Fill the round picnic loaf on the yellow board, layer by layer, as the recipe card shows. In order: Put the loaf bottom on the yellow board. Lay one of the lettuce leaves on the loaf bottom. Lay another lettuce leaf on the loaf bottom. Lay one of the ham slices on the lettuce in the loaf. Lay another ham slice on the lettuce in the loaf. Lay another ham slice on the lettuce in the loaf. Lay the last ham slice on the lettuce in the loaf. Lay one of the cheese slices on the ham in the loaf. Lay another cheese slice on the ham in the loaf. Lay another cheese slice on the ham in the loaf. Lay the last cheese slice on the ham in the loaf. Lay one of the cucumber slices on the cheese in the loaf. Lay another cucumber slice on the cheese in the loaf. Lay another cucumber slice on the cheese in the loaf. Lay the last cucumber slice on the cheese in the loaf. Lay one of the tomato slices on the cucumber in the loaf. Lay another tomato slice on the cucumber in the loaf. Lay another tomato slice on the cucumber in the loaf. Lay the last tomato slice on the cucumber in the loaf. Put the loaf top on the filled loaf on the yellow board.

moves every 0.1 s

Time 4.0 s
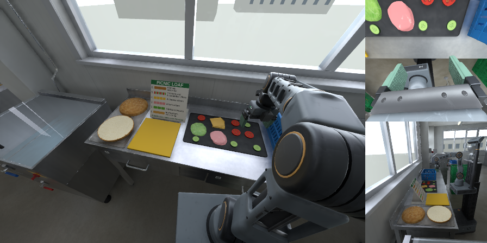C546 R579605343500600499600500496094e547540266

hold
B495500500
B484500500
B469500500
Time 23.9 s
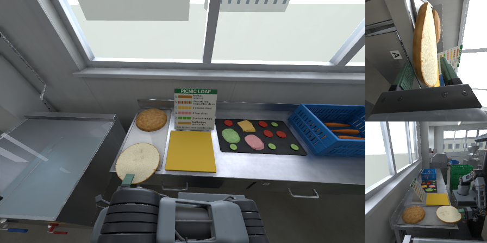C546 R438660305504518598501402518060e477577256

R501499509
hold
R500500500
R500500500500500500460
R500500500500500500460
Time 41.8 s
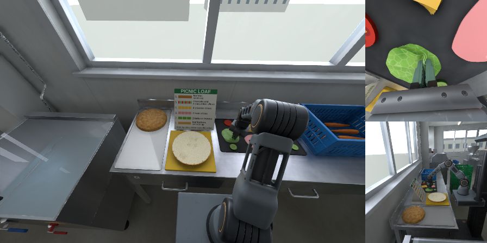C546 R583662369499600501577501436004e561559306

R497490499
R494478499499500500507
R491464498
R488453498
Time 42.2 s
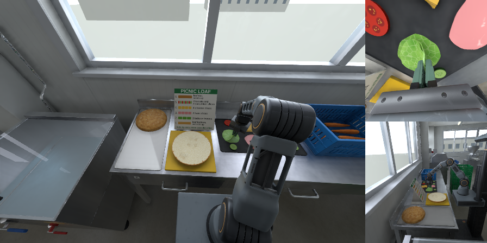C546 R580651368500600500577501436004e558555302

R478450497500504500500
R467456498500510500500
R453470498500517500500
R441483499500523501500
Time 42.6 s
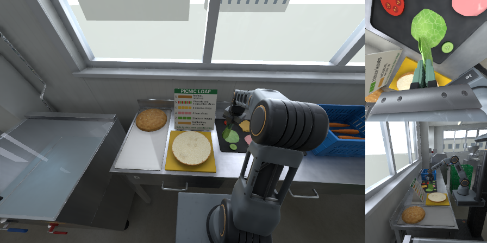C546 R563634367500600501563500422004e551548292

R435490499500526501500
R434492499500527501500
R434492498500526501500
R437494496500525501500
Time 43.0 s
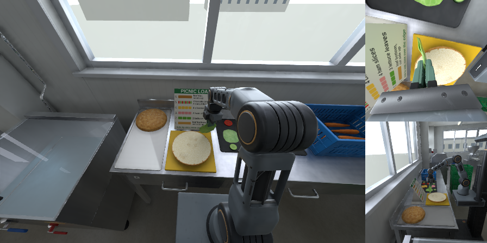C546 R535630366500600501528500404004e542546288

R449501486500521501500
R465508474500515501500
R483516466500508501500
R496523464500503501500
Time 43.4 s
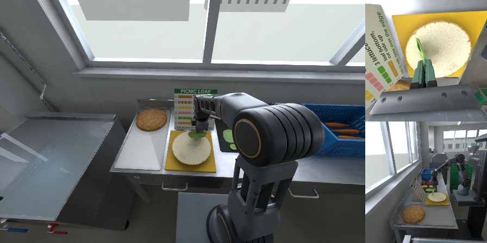C546 R522635354500600501510501400004e538544282

R502526464
R503526465
R503526466
R503526467
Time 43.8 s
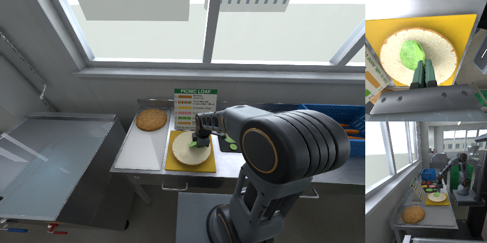C546 R524647339500600501509501400004e539542276

R503521472
R502515480
R501508490
hold
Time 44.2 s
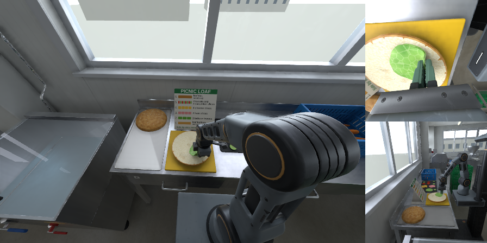C546 R524652331500600501509501400004e539542273

hold
R500500500
R500500500500500500531
hold
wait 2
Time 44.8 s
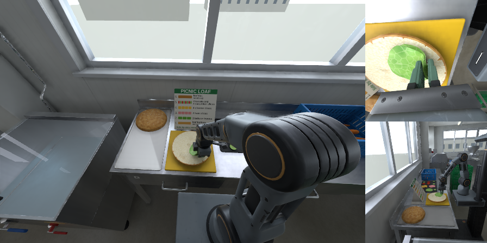C546 R524652331500600501509501400016e539542273

hold
hold
hold
hold
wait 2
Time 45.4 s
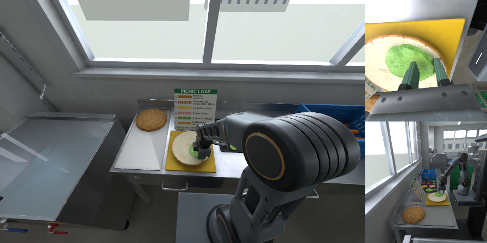C546 R524652331500600501509501400035e539542273

R500492501
R500485504500500500487
R498487513
R496493523499500500500
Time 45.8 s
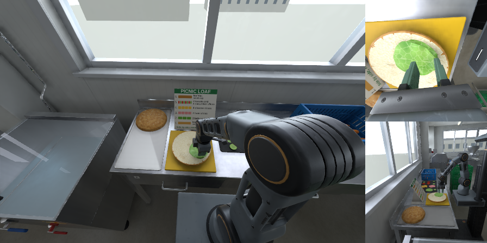C546 R524647335500600500509500400035e539541272

R496498524
R498500518
R499500509500500500500
hold
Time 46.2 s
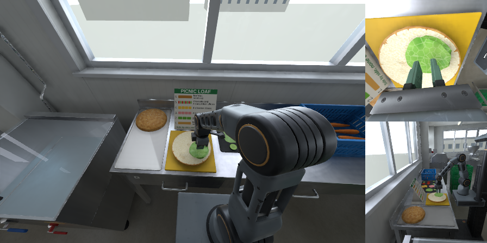C546 R523647342500600499509499400022e538543279

hold
hold
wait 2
R500507500
R500514500
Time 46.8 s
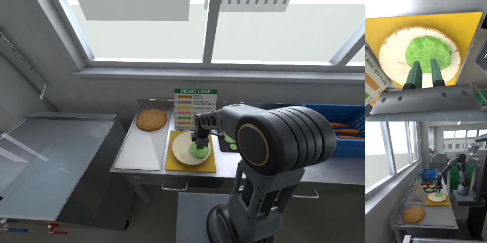C546 R523648342500600499509499400022e538543280

R500516501
R500513500
R500511500
R500508500
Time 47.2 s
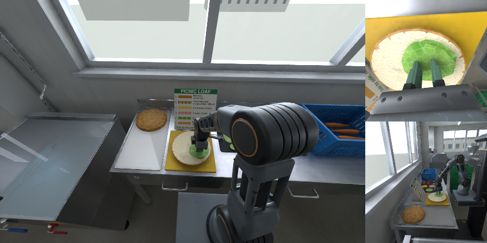C546 R523654342500600499509499400022e537545284

R500504500
hold
hold
hold
R500499500
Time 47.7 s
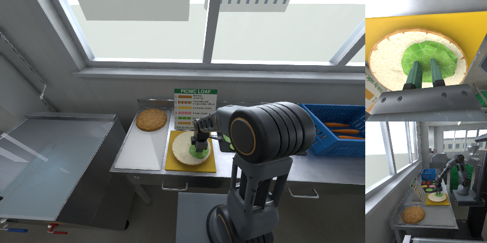C546 R523655342500600499509499400022e537545284

hold
hold
hold
R498500504
R495500508
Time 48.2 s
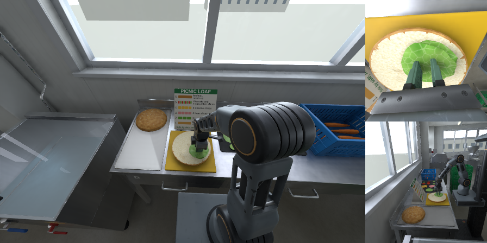C546 R522655343500600499509499400022e537545285

R493501510
R492501511
R493500510
R495500508
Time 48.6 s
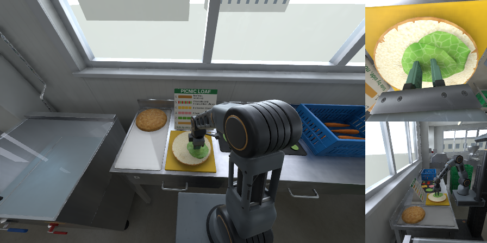C546 R519655347500600499509499400022e535546288

R498501504
R499500502
hold
hold
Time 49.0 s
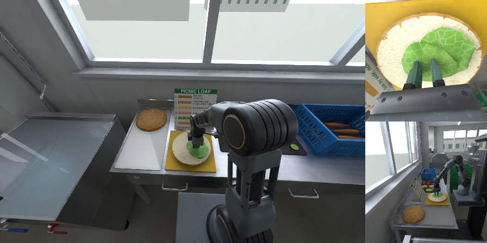C546 R518655348500600499509499400022e535547289

R497501505
R493501510
R491501514
R490501514
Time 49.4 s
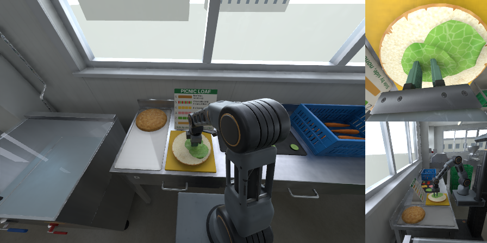C546 R516655352500600499509499400022e534548292

R490501515
R490501514
R491501513
R493501510
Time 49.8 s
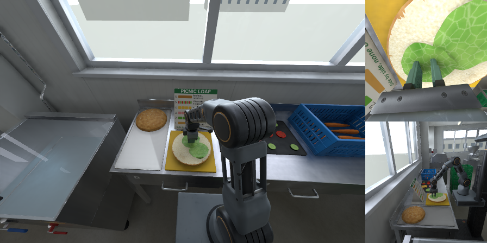C546 R512655358500600499509499400022e531551296

R496501506
hold
hold
hold
hold
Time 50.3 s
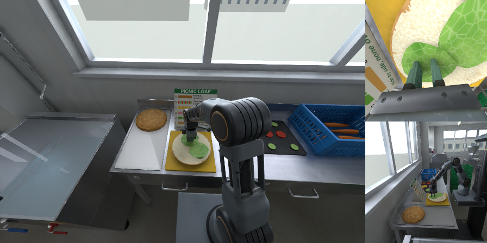C546 R511655359500600499509499400022e531552297

R501490500
R505479501500500500513
R522476502500498500500
R541479503500495500500
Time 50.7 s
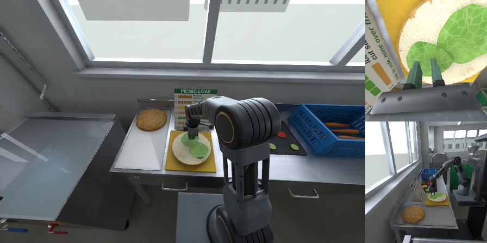C546 R515648360500600499511499401022e534549293

R553487503500491500500
R558496503500487500500
R560500504500485499500
R561500504500485499500
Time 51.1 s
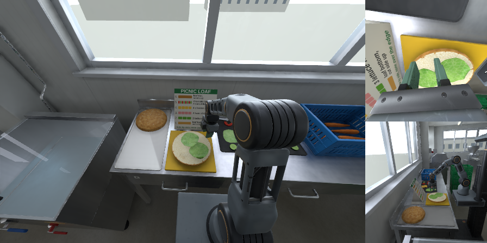C546 R539645361499600500528500404035e542547291

R560500504500486499500
R560501504500486499500
R560501504500485499500
R560501504500485499500
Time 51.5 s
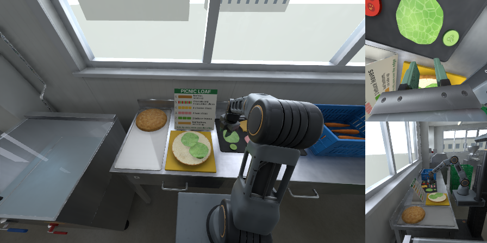C546 R565645363499600500548500412035e551549293

R557501504500486499500
R551500503500488500500
R539500502500491500500
R524501502500494499500
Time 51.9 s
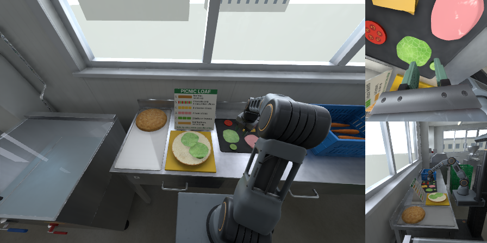C546 R587645365499600500563501422035e559552297

R511501502
R504500501
hold
hold
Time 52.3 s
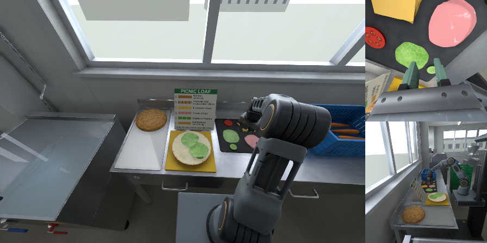C546 R590645365500600500565500424035e561553297

R499502499
R496512498
R493523496
R492530496
